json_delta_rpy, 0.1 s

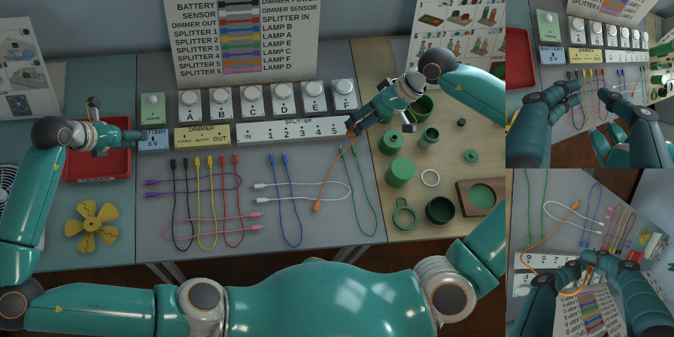R 460 -142 275, -11 52 -85, -35 78 52, 0, tips 0 -8 144, 12 -3 142, -12 11 147. L 480 366 277, 32 -47 -82, -16 -88 44, 21, tips 0 19 145, 12 -18 147, -12 -18 147. Base. Camera -16 144 1270, 37 -4 -93, -9 -100 0

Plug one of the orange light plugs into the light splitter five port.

{"right": {"position": {"x": 14.8, "y": -3.3, "z": -17.0}, "rotation": {"roll": -1.4, "pitch": -5.7, "yaw": 1.7}}, "left": {"grip": 0.17}}
